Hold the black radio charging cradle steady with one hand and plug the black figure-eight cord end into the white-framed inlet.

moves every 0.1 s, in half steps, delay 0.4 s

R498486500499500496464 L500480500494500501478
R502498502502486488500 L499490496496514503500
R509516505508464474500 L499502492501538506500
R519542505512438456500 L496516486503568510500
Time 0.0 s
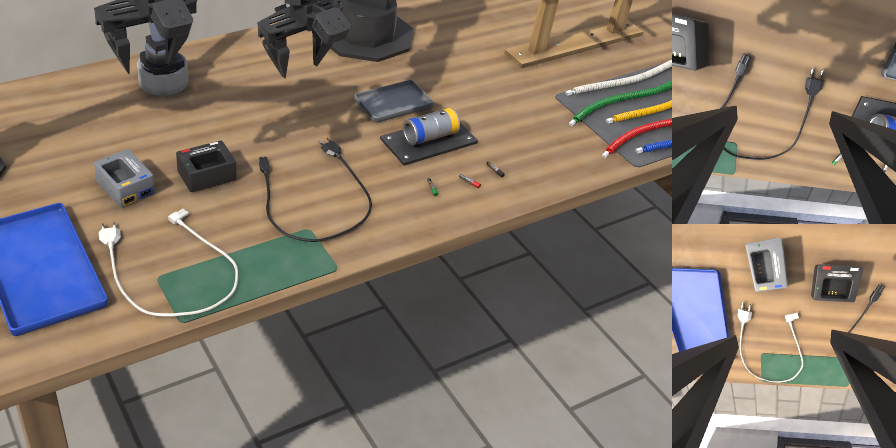C543 R438709562499600500582501558066 L499730596501600501582499557066

R527558506513416439500 L493528479506594511500
R533574505509404426500 L488530475504608516500
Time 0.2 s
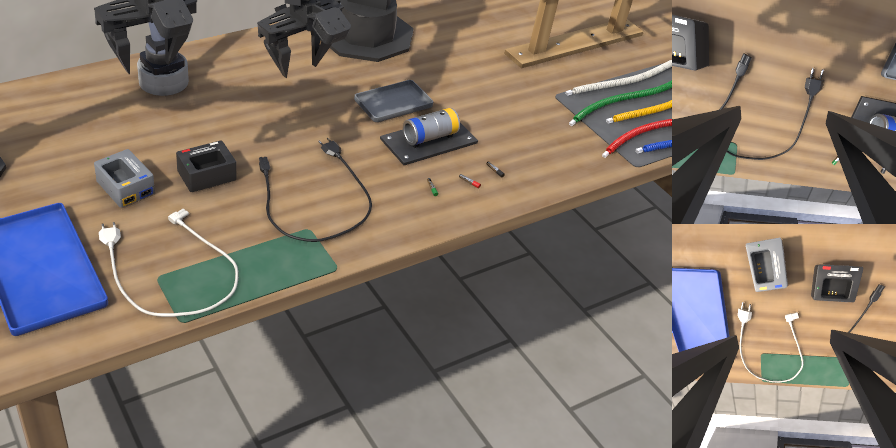C543 R438709562499600500582501558061 L499730596501600501582499557056

R539586502502400419500 L484530476505616518500
R542600498495402416500 L482528476503620520500
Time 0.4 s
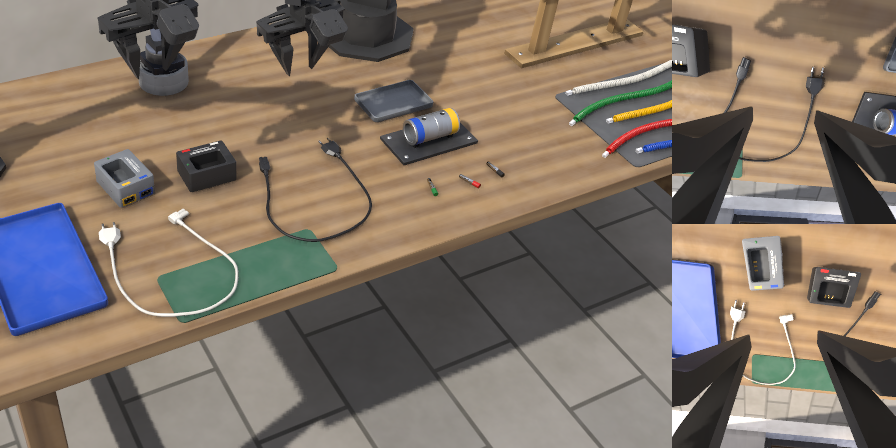C543 R440714562502600503575496566043 L499731596500600502588499548044

R544612493487408415500 L482528476501620522500
R543610492481416414500 L482528476500620526500
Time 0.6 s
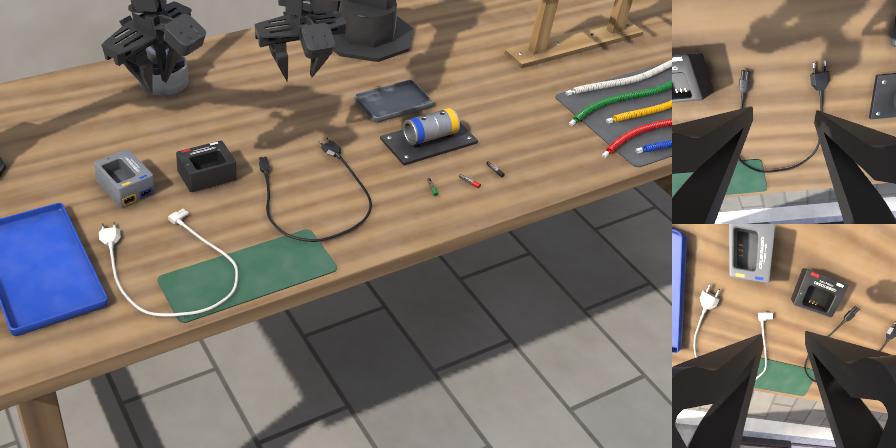C543 R442720563515598509555484582030 L498734595498600505597501523044

R543602492475428417500 L484528476498620529500
R544594495476450433500 L484526476496620529500
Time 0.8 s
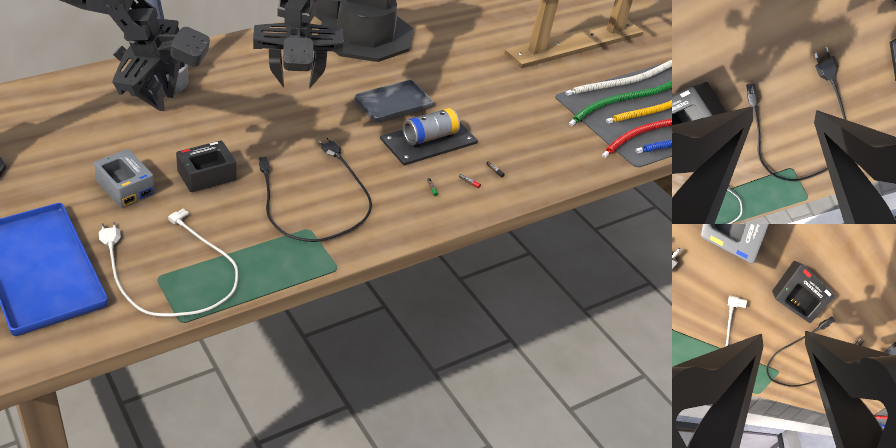C543 R446729564530594518524474594030 L497737593495600509599506491044

R547578501483472454500 L484526476493620531500
R539554506492490475500 L484524476493618533500
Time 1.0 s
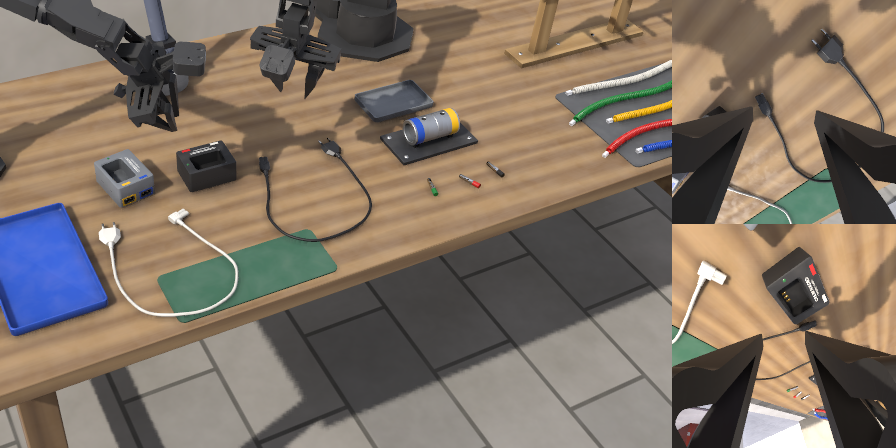C543 R449739564545586526491475596030 L495740592493599512590511458044

R527532506 L486524476491618536500
L487524478489616538500
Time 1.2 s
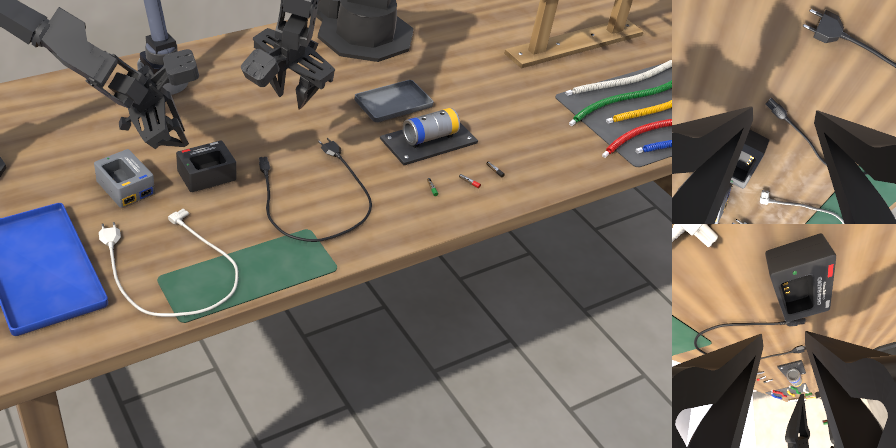C543 R452746564557576532464488593030 L494743590490598515570518431044

L485524478488616538500
L485526478486616541500
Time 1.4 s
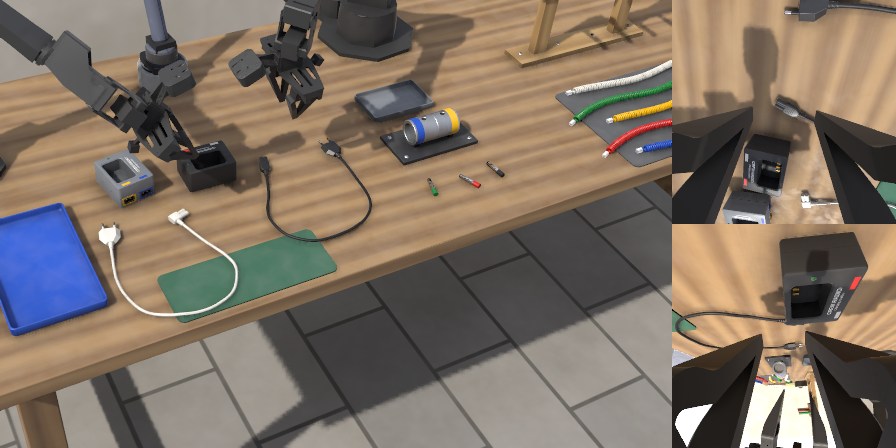C543 R456752564563570533456498590030 L493746589488598518542522412044

L485526478484616543500
L487528480482616545500
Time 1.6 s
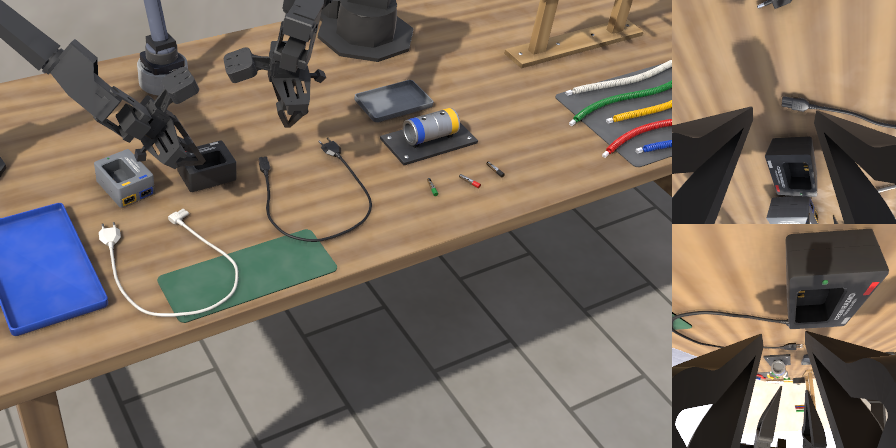C543 R458755564565569533456499590030 L492749587485596522509523403044

L489528481483614547500
L489528483481608547500
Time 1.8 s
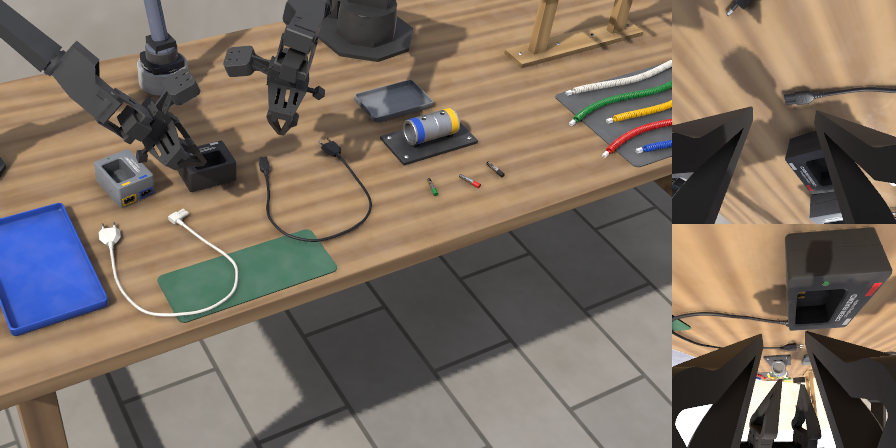C543 R458756564565568533456499590030 L491752586482595525475520405044

L489526483480600545500
L490524485484582539500
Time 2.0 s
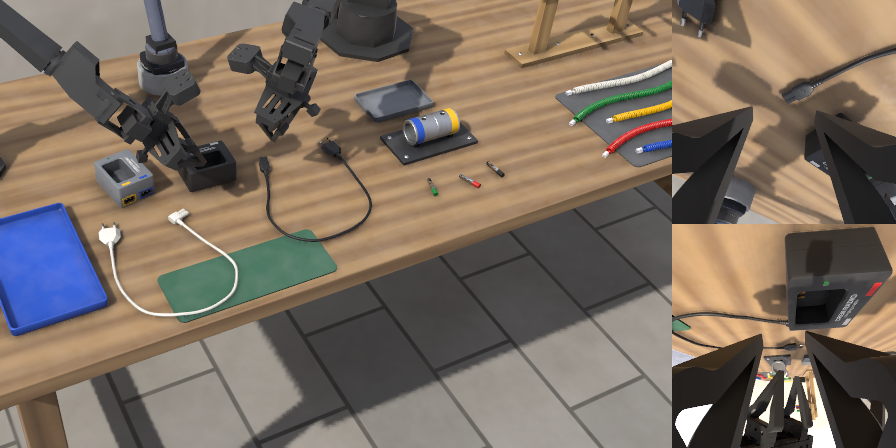C543 R458756564565568533456499590030 L490755584480594528444512418044

L492522485486564530500
L494516489489540520500
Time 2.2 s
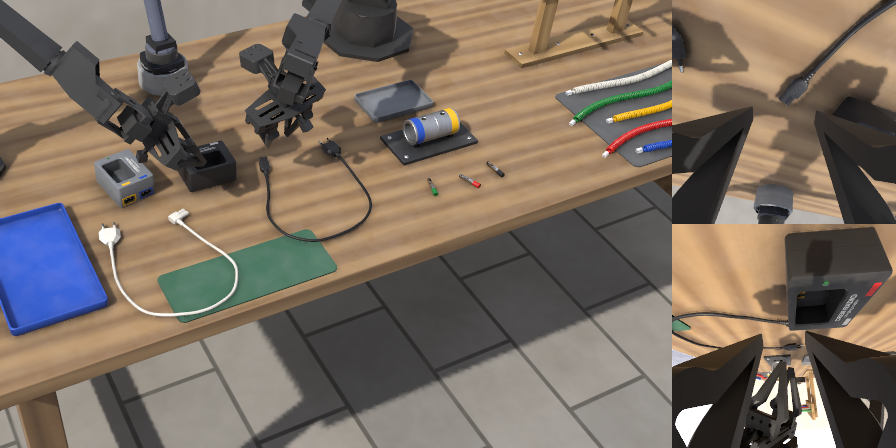C543 R458756564565568533456499590030 L489758583477592531420501440044

hold
L499494492495508507500
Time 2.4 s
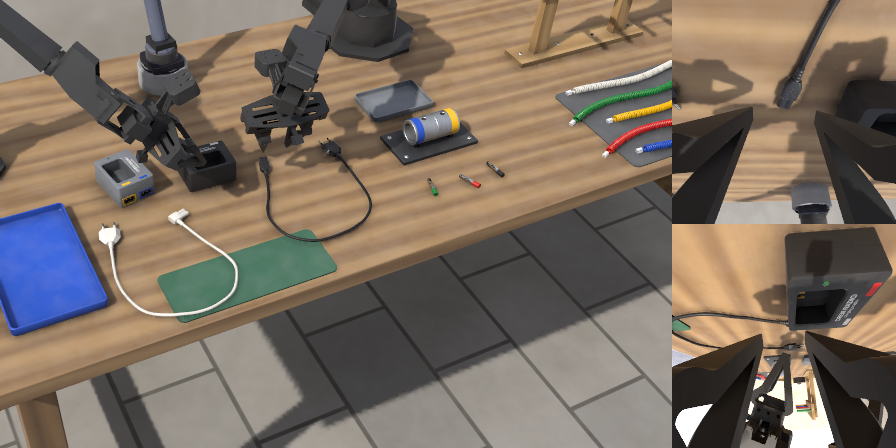C543 R458756564565568533456499590030 L488761582475591533408488464044

L499490494
L499488494496502503494
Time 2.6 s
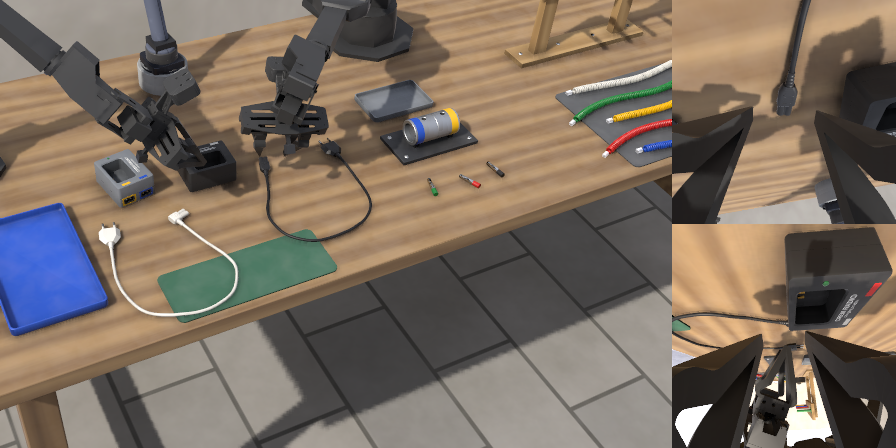C543 R458756564565568533456499590030 L487764582474590536404480480044

R505506505 L492488501495500495500
R510524515498502498500 L481490507491500483491
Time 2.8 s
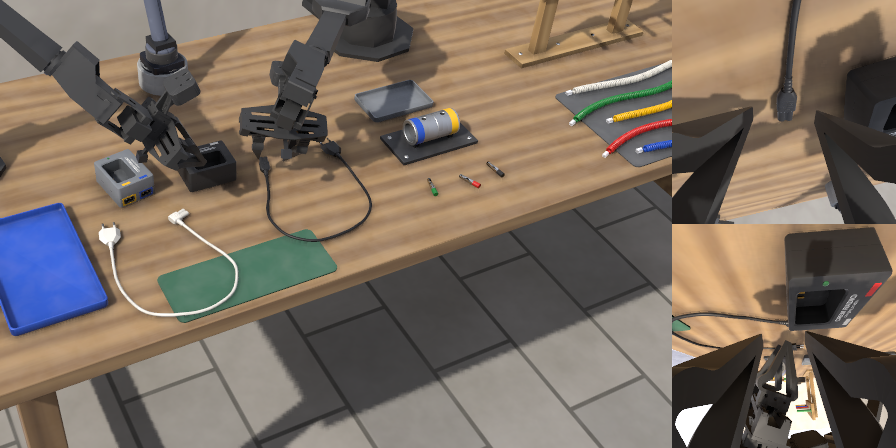C543 R458756564565568533456499590030 L487765581474590536404477486044

R519538521 L474498516492498475500
R530544524495502497500 L472500518492500475500
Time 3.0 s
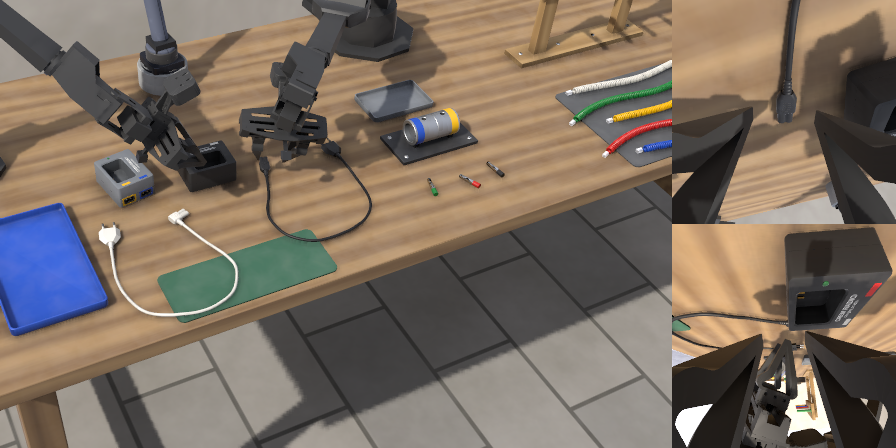C543 R458756564565568533456499590030 L487766581473589536404477486044

R532540522 L478488513491500481500
R533530517 L486472504
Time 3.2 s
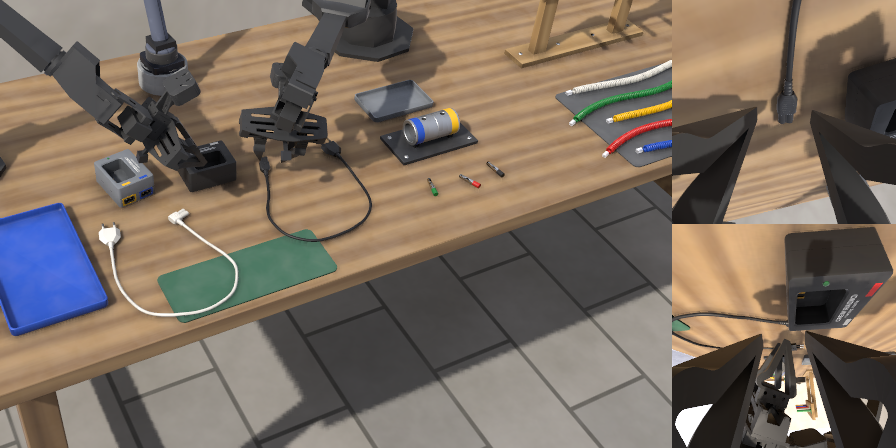C543 R458756565565568533456499590030 L487767581474590536403478486034

R528516510
hold
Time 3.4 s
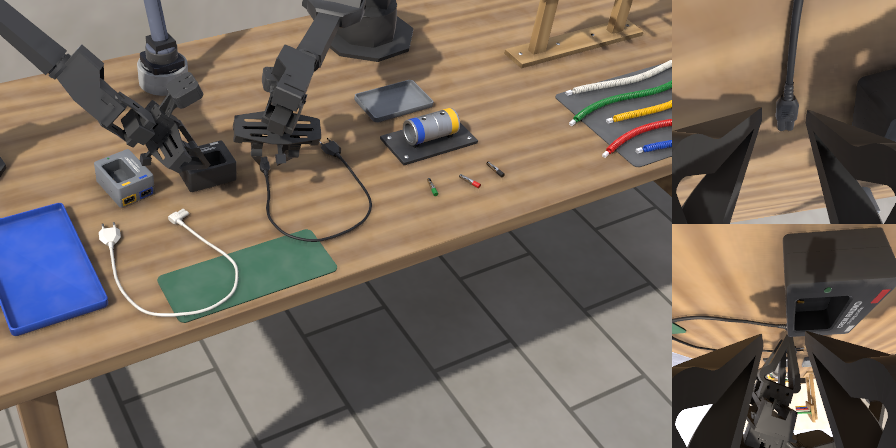C543 R459759566566568532456500590030 L485771583481591537402486485032

R514496502
hold
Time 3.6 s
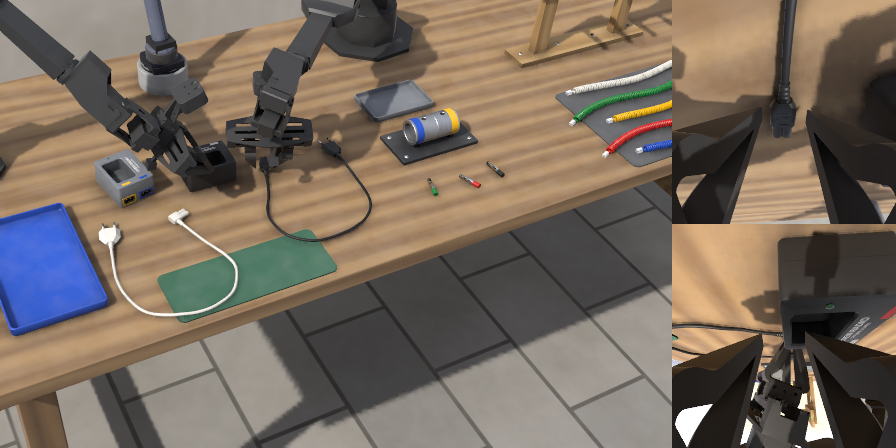C543 R461764568565569531456501590030 L484774585487592538401492486032

R510490500499502496470
R510490502 L497450492
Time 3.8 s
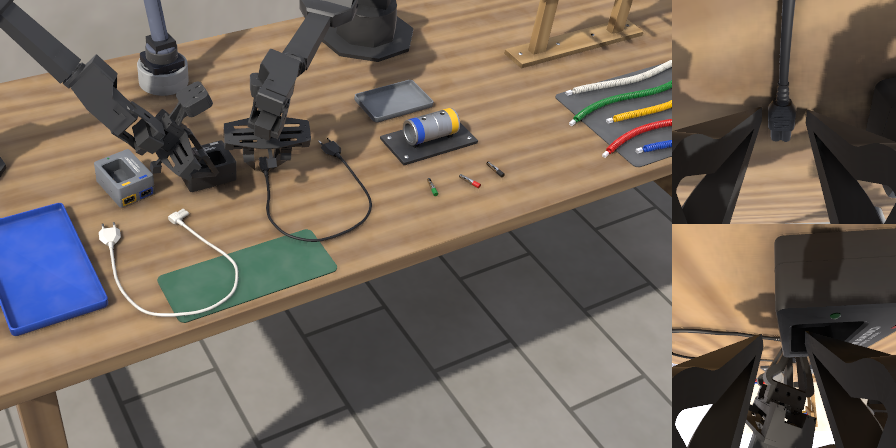C543 R463766569565569531456501590030 L484775586488592538401493486032

R511492504502502498500 L499452494490500503500
R509494507 L499454494
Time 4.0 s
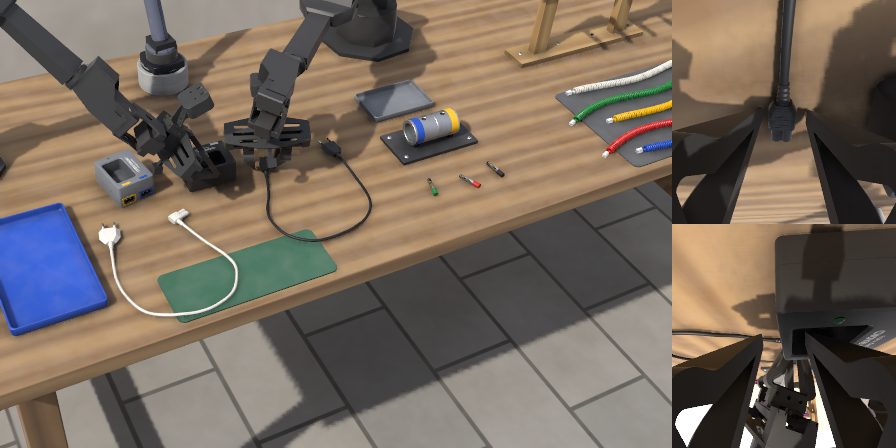C543 R463766569565569531457501590030 L484775586488592538401493486032

hold
L499452492490500503468
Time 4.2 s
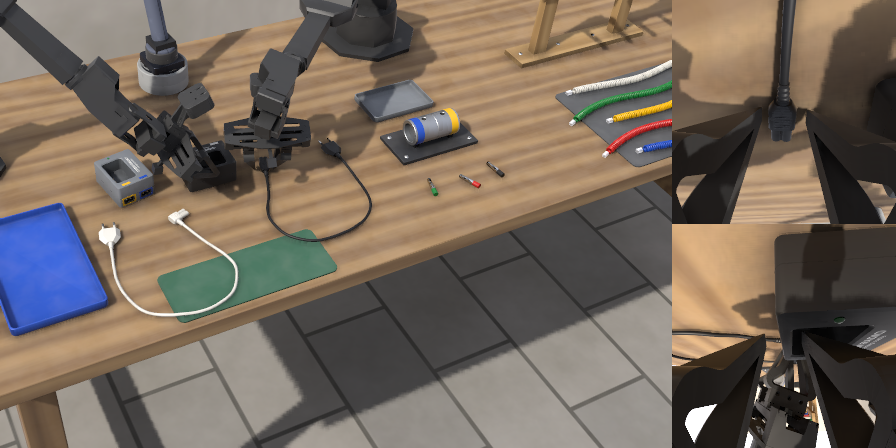C543 R463766569566569531457501590021 L484775586488592538401493486032

hold
hold
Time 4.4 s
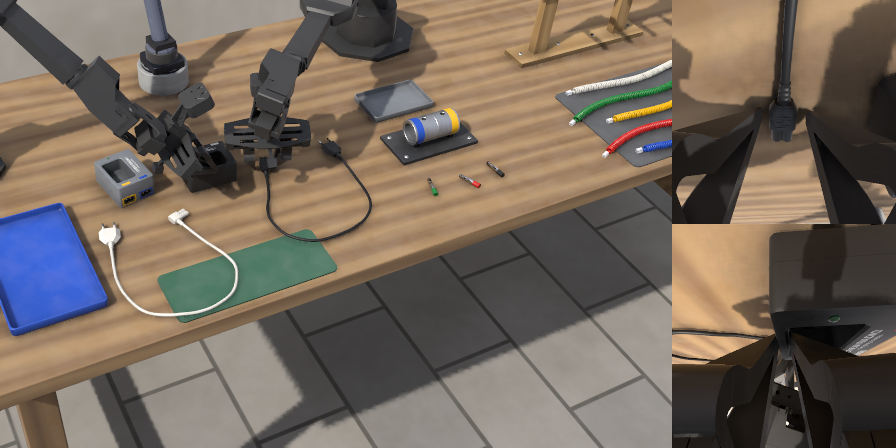C543 R463766569566569531457501590008 L484775586488592538401493486031

hold
hold
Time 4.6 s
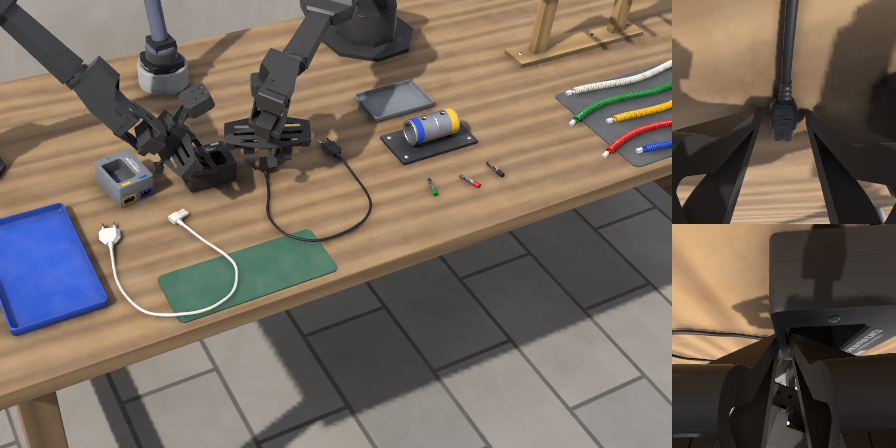C543 R463766569566569531457501590007 L484775586488592538401493486031

hold
L496436499488486498500
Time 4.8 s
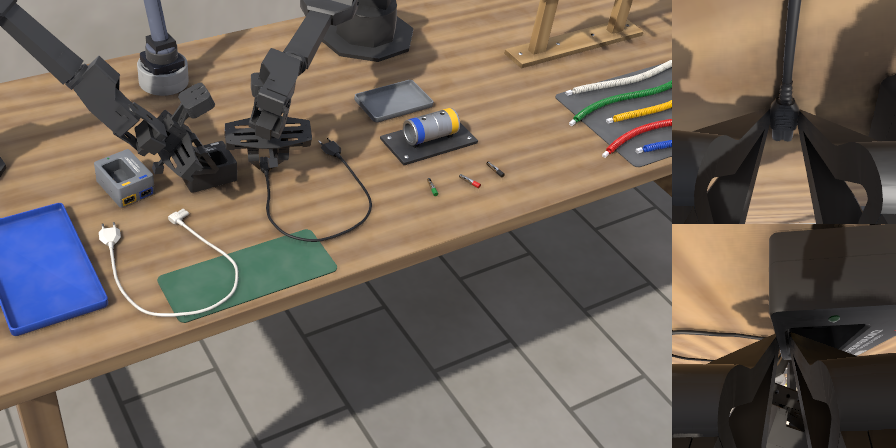C543 R463766569566569531457500590007 L484775586488592538401493486018

L497422505486468490500
R509492505 L495410509483442480500
L494408511482422472500
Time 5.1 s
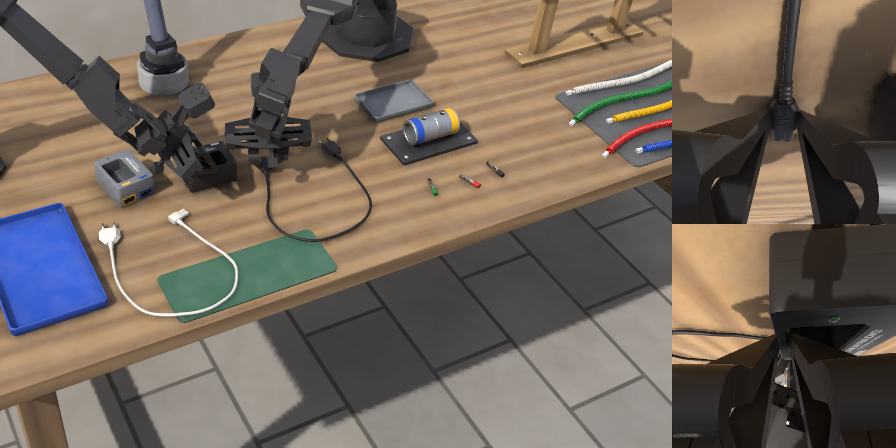C543 R463766569566569531457500590007 L484775586488592538401493486018

R513490504502504498500 L490412516479408471500
R516490502500506498500 L490418518479400471500
